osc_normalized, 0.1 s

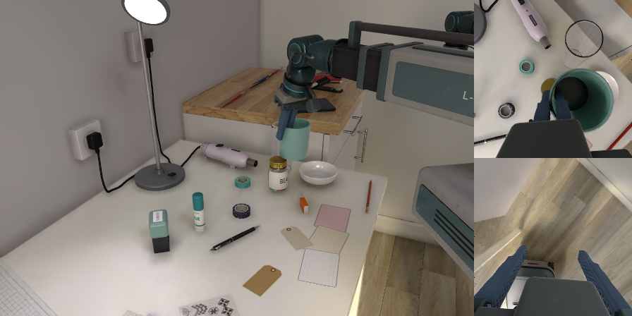R 794 -170 152, 0 0 -100, 0 -100 0, 80. L 566 414 167, 32 13 -94, 36 -93 -1, 7. Camera -338 618 556, 89 -8 -44, -11 -99 -3

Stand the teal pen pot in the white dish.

[0.000, 0.000, 0.000, 0.000, 0.000, 0.000, -1.00, 0.040, -0.105, 0.000, -0.001, -0.001, -0.055, 1.00]
